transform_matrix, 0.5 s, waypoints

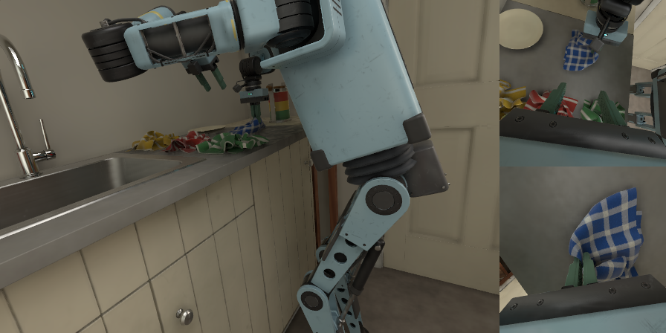R 364 -174 960, -1 1 -100, 100 -8 -1, 4. L 409 15 1106, -3 -57 -82, -100 7 -1, 60. Base. Camera -163 771 1064, 51 -82 -26, -86 -50 -12
right matrix: 0.081 0.997 -0.005 0.364 0.997 -0.081 0.006 -0.174 0.006 -0.006 -1.000 0.960; gripper: 0.004
left matrix: -0.061 -0.998 -0.034 0.409 -0.816 0.069 -0.574 0.015 0.575 -0.007 -0.818 1.106; gripper: 0.060
base: 0.000 0.000 0.000

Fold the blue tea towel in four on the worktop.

right matrix: 0.081 0.997 -0.007 0.330 0.997 -0.080 0.007 -0.169 0.007 -0.008 -1.000 0.940; gripper: 0.006
left matrix: -0.059 -0.998 -0.035 0.409 -0.816 0.069 -0.574 0.015 0.575 -0.005 -0.818 1.105
